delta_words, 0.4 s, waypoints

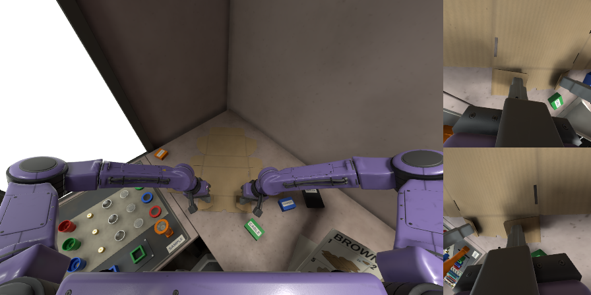R 91 704 257, -37 93 1, 93 37 -4, 0. L -60 703 265, 37 93 -2, 93 -37 -4, 0. Base. Head 0 52. Camera 735, 0 79 61, 100 0 0

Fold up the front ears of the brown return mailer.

R right 41 up 57 near 6 tipright 13 open 1 L left 36 up 43 away 37 tipaway 1 tipleft 12 B500500500
